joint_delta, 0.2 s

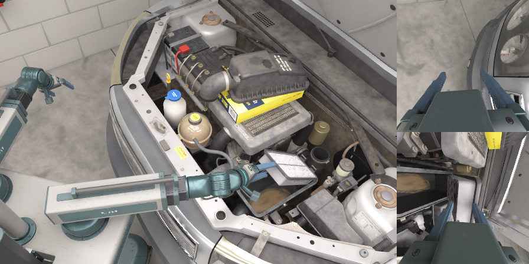R joints 68 15 7 38 -35 -133, 361 -709 1006, 63 -63 -45, 32 -32 89, 44. L joints 6 5 34 0 -60 28, 606 224 908, 50 5 -86, 49 -84 24, 80. Torso joints 625. Camera -268 -589 2014, 58 12 -80, 23 -97 2

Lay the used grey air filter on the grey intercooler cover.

R493506506544535463499
